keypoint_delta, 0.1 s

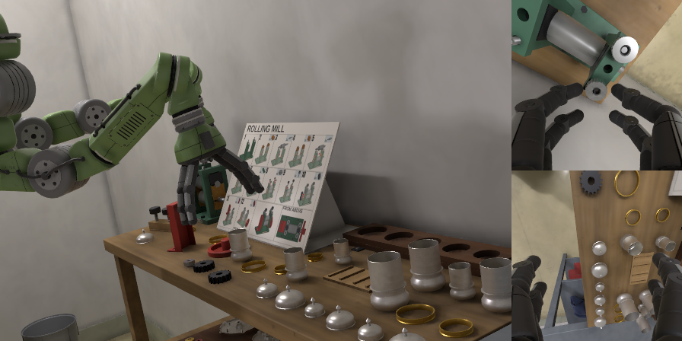R -108 246 1204, 20 98 -6, 85 -14 51, 126, tips 18 -74 147, 18 74 147, -18 74 147, -18 -74 147. L -196 254 1966, 4 100 9, -88 0 48, 32, tips 19 24 146, 18 -24 147, -18 -24 146, -18 24 147. Base. Camera 430, -3 16 99, 98 17 0

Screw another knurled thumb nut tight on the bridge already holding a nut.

R500500500500500500500500500i500500500m500500500r500500500 L498499501477500476498500527t500500500i500500500m500501500r500499500 B500500500
